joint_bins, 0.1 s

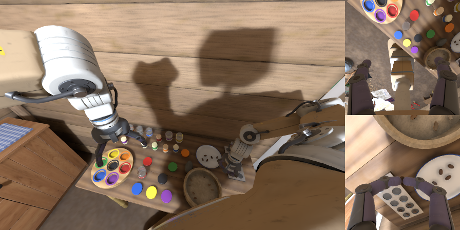R joints 24 79 -77 114 -43 -28 101, 160 -445 71, 0 0 -100, 99 16 0, 2, tips 0 -10 130, 0 8 130. L joints 120 -14 -104 78 -75 33 -88, 347 -16 390, 0 0 -100, 0 -100 0, 126, tips 0 75 146, 0 -74 147. Torso joints 669. Base. Head -32 42. Camera 85 -48 745, 63 -39 -67, -53 -85 0

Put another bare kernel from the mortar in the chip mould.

125 132 127 110 137 145 105 0 128 128 128 128 128 128 128 128 128 128 128 128 128 255 128 128 128 128 128 128 128 128 128 128 128 128
